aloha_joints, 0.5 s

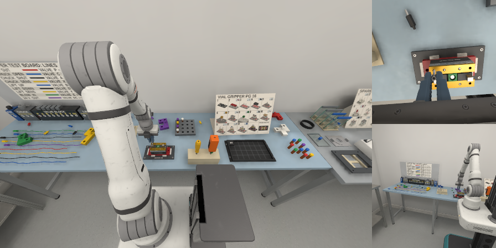R joints 79 22 128 1 31 10, 139 -397 111, 1 0 -100, -100 -1 -1, 8. Torso joints 525. Base. Head -90 46. Camera -76 69 738, 0 -70 -72, -100 0 0
[1.380, 0.377, 2.227, 0.019, 0.539, 0.167, 0.07, 0.525, 0.000, 0.000, 0.000, -1.571, 0.800]

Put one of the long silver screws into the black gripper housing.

[1.380, 0.406, 2.232, 0.020, 0.505, 0.165, 0.00, 0.525, 0.000, 0.000, 0.000, -1.569, 0.800]
